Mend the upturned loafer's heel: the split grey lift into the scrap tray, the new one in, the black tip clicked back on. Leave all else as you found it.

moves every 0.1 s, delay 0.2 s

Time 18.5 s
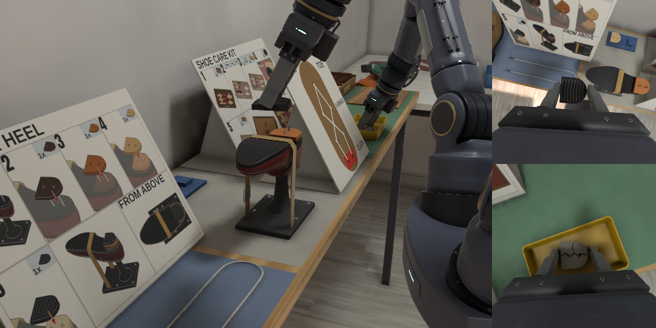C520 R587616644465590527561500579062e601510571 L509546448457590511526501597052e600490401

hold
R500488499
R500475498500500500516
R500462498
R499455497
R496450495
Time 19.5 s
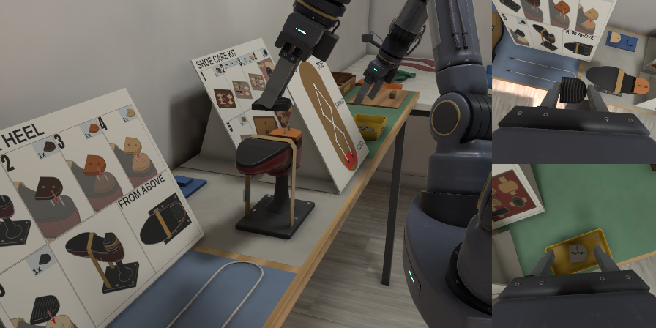C520 R584588642465590527561500579078e606498555 L509546448457590511526501597052e600490401

R483448482500499500500
R481450479
R480452477500498500500
R477456474
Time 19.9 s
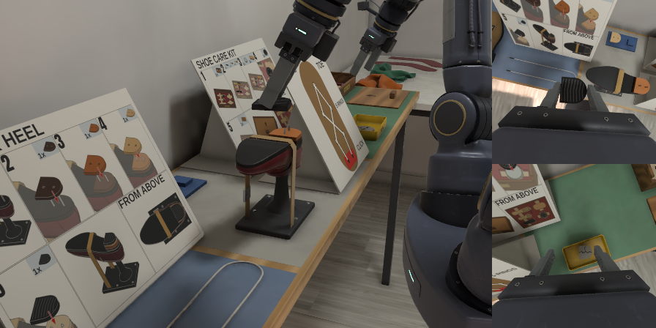C520 R578567635465590527560500580078e614493544 L509546448457590511526501597052e600490401

R474457472500498501500
R471461469
R469466467500498501500
R466470465500498500500
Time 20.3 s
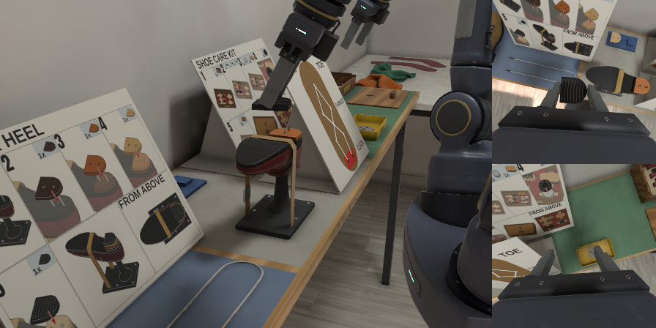C520 R568548625463589526558500581078e621492537 L509546448457590511526501597052e600490401

R465473463500498500500
R465479462500498500500
R464484461500497501500
R461488459
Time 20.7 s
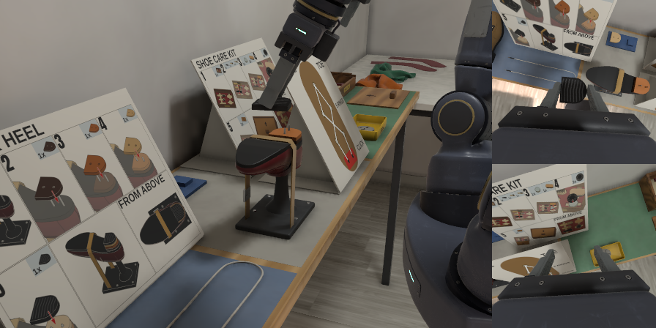C520 R553536610463589526556500583078e625492535 L509546448457590511526501597052e600490401

R461492458500498501500
R462497459500497500500
R461501458
R460505458500498501500
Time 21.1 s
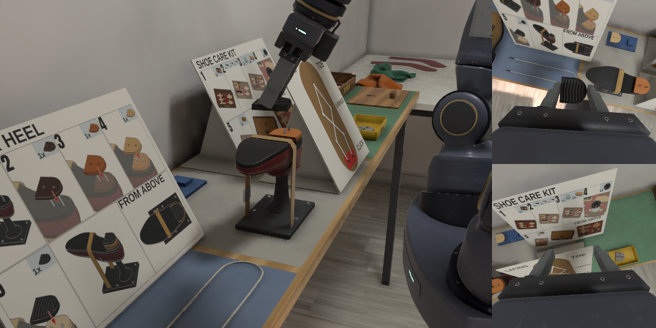C520 R537532593461589525554500584078e624492537 L509546448457590511526500597052e600490401

R461508459500497501500
R462511459
R463514460500498501500
R463517461500498501500
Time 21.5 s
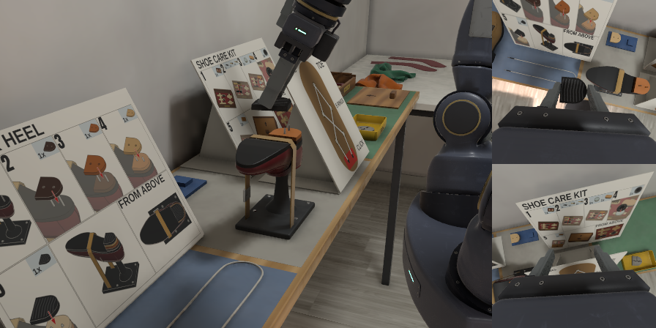C520 R521535576460589524551500586078e617493542 L509546448457590511526500597052e600490401

R464520461500497501500
R464522462
R466524464500498501500
R467527464500498500500
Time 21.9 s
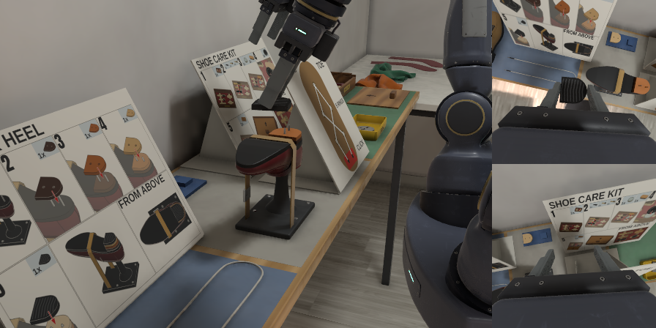C520 R505543560459588523548500588078e605495547 L508546448457590511526500597052e600490401

R468528465500498500500
R469530466500498501500
R470532467500498501500
R470535467500498501500
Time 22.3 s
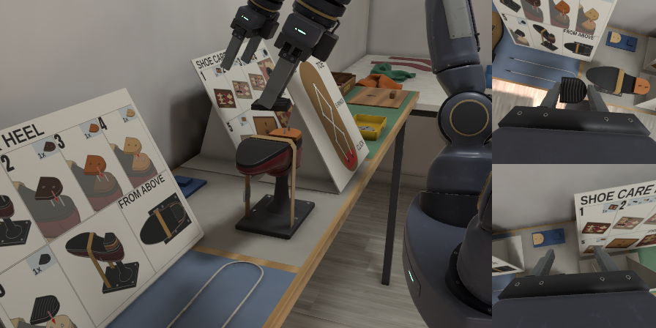C520 R491554546459588522546500589078e589498549 L508546448457590511526500597052e600490401

R471535470500498501500e460514497
R472537470500498501500e460516495
R473538471500498501500e461518492
R475540472
